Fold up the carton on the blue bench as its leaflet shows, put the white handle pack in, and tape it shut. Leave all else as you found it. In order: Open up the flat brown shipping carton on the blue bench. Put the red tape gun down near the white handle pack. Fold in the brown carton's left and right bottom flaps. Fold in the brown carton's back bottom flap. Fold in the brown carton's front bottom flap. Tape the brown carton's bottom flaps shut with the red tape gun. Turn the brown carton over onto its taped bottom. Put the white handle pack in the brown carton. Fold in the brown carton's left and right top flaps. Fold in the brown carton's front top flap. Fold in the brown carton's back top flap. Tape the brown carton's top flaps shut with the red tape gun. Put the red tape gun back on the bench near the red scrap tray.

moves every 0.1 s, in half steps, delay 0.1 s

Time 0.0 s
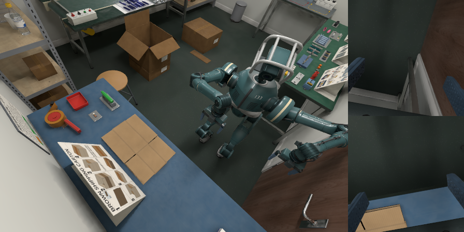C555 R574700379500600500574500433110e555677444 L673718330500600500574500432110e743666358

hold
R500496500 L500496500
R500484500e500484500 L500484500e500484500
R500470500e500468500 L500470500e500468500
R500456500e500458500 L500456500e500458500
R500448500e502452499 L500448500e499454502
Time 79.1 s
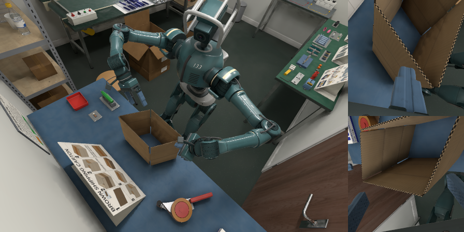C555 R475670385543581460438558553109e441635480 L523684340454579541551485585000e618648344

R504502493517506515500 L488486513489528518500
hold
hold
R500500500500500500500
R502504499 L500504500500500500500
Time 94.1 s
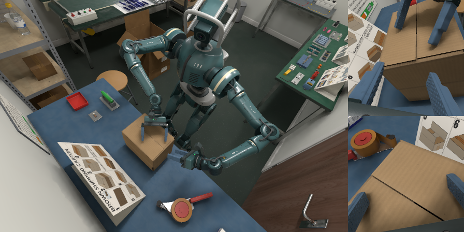C555 R497706354503562422400500496109e455641451 L520700335421544542561549562060e628662349

L523514484535478456500
L524516482533474457500
L523518484533472457500
L523518484532468459500
L521518483530466461500
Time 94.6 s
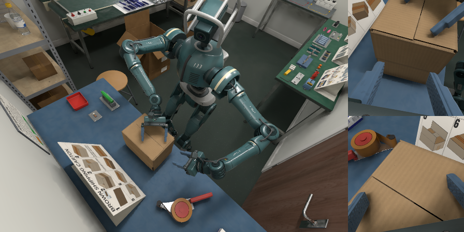C555 R497706354503562422400500497109e455641452 L527704331433560543555501583060e626661348

L524518482529464463500
L524516482529462463500
L524518482527458464500
L521518483526458466500
L521518485528456468500
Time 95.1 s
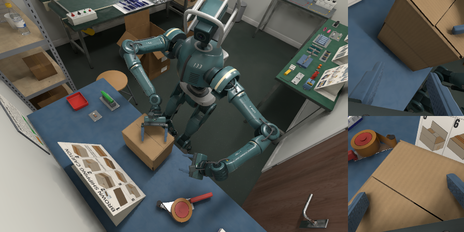C555 R497706354503562422400500497109e455641452 L534708327442571539518464592060e627660348

L521516483527454470500
L521516483525454472500
L521518483524454474500
L521518483524452476500
L521518483526450476500
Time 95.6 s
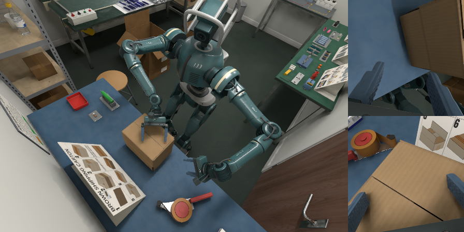C555 R497706354503562422400500497109e455641452 L540712323447578534469445578060e628659349

L521516483525450478500
L522516481524448480500
L519516483524448482500
L519518483523448484500
L519518483523446484500
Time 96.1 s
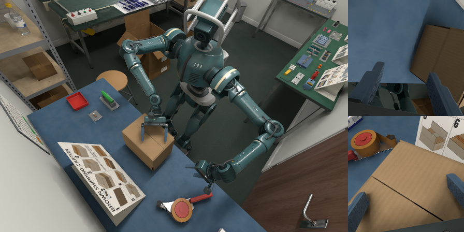C555 R497706354503562422400500497109e455641452 L546716319448581527429442540060e631658351

L521516483525446486500
L519516483524446490500
L519516483524446490500
L519516483523446492500
L519516483524446494500
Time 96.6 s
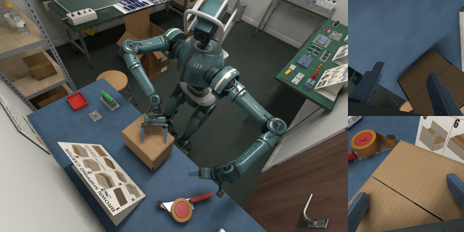C555 R497706354503562422400500497109e455641452 L552720315447583519415449487060e635656353

L519516483524446496500
L519516483523446498500
L520514481523446500500
L520514481525446501500
L520514481524444503500
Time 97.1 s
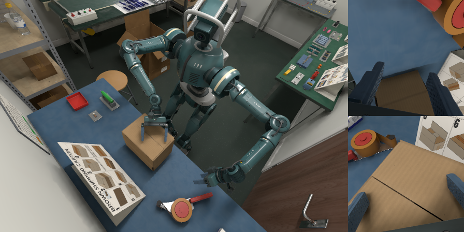C555 R497706354503562422400500497109e455641451 L557724311443581508433459437060e638654356

L518516482524446505500
L519516483525446507500
L520514481524446509500
L520514481524446511500e514496510
L520514481523448513500
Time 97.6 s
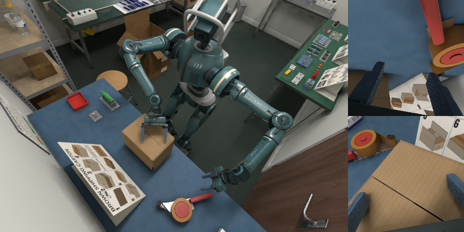C555 R497706354503562422400500497109e455641452 L562727306437578496476476406060e641651359

L518512480525448515500
L519516483524448517500
L520516481519458514500
L521516483512474508500
L521516483507486504500
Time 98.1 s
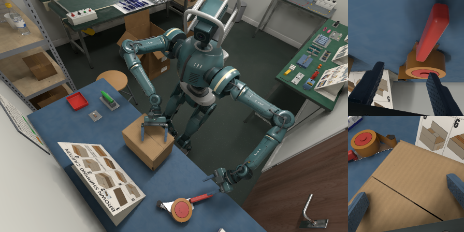C555 R497706354503562422400500497109e455641451 L568730302433572481524497403060e644650361

L519514485
L519516485
L521516485
L515512490
hold
